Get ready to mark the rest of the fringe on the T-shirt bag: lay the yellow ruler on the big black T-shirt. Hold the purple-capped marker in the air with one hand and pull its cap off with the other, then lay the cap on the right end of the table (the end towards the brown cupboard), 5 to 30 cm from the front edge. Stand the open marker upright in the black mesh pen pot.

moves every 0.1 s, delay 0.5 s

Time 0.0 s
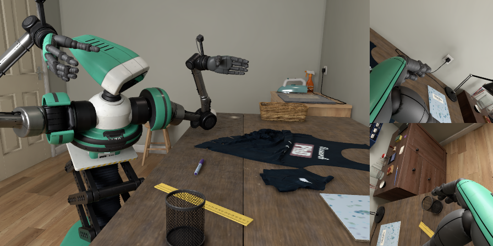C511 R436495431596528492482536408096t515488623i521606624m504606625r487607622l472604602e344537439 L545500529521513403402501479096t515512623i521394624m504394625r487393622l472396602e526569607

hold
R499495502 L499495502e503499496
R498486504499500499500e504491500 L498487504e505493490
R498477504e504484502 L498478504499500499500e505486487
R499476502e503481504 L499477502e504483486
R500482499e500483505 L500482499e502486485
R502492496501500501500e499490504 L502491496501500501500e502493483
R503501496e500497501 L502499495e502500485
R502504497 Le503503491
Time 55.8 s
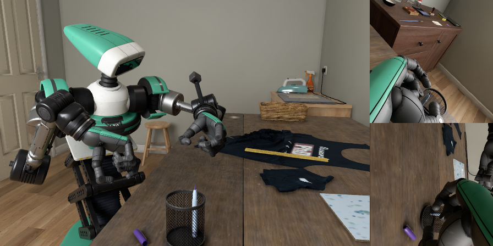C511 R463566398530586458582500558016t517525606i517569608m506544574r490540566l479538559e385574446 L500545400438539432426500567014t517473607i518433607m507456574r490460566l479461559e527551530

hold
hold
hold
hold
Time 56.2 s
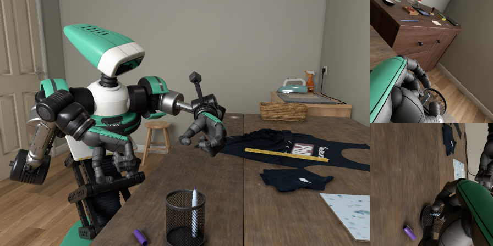C511 R463566398530586458582500558016t517525606i517569608m506544574r490540566l479538559e385574446 L500545400438539432426500567014t517473607i518433607m507456574r490460566l479461559e527550530

hold
hold
hold
hold
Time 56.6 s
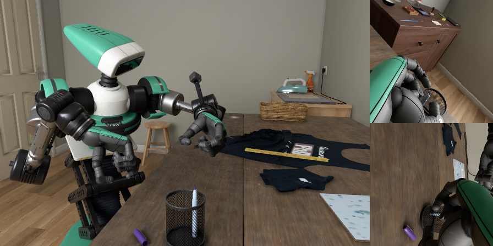C511 R463566398530586458582500558016t517525606i517569608m506544574r490540566l479538559e385574446 L500545400438539432426500567014t517473607i518433607m507456574r490460566l479461559e527550530

done
